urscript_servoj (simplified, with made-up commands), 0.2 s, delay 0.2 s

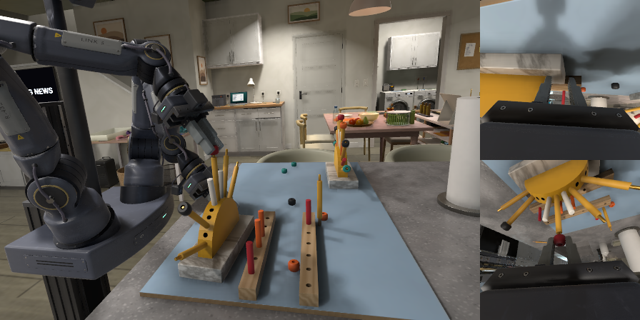R joints -24 1 2 111 -54 57 67, 456 -199 243, 59 -21 -78, 34 94 1, 20. L joints -60 44 -17 117 -109 25 132, 449 -87 55, 70 -20 -68, 26 97 -2, 30. Torso joints 527. Base. Camera 648 -762 361, -23 94 -25, 97 22 -7
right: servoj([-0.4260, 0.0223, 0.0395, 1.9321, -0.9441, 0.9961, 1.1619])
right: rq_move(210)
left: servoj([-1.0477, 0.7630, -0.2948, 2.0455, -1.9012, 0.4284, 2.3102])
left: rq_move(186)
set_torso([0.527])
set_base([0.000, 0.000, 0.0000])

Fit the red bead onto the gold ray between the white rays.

right: servoj([-0.4192, 0.0334, 0.0330, 1.9416, -0.9431, 0.9819, 1.1656])
right: rq_move(255)
left: servoj([-1.0476, 0.7918, -0.3049, 2.0364, -1.8634, 0.4096, 2.2703])
set_torso([0.525])
set_base([0.000, 0.000, 0.0006])
